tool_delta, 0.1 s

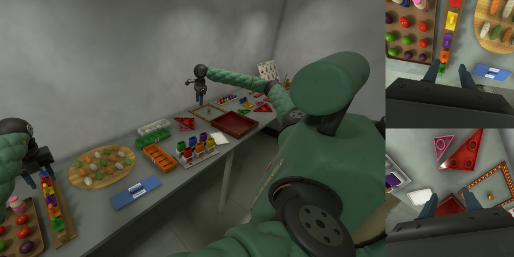R 54 513 1151, 0 100 0, -29 0 96, 60. L -523 513 443, 0 100 0, 74 0 67, 46. Base. Camera 1515, 1 54 84, 100 -2 0

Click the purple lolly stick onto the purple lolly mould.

R498506504501500500500 L504504500501499500500 B518476499
